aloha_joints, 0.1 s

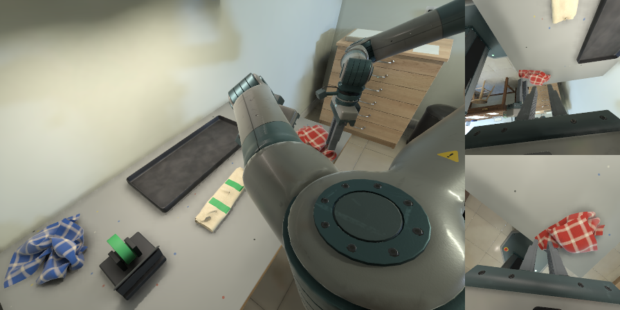R joints 56 11 -88 120 -123 100 74, 375 50 849, 1 4 -100, 50 -86 -3, 24. L joints 61 71 -75 118 113 -52 -57, 482 228 986, 2 -72 -70, 100 1 1, 28. Torso joints 774. Base. Camera 252 743 1378, 48 -56 -67, -79 -62 -5
[1.061, 1.236, -1.301, 2.066, 1.965, -0.913, -1.001, 0.22, 0.984, 0.197, -1.528, 2.097, -2.140, 1.743, 1.295, 0.19, 0.774, 0.000, 0.000, 0.000]

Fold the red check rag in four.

[0.997, 1.239, -1.292, 2.005, 2.065, -0.889, -1.142, 0.22, 0.982, 0.155, -1.601, 2.023, -2.154, 1.705, 1.378, 0.18, 0.774, 0.000, 0.000, 0.000]
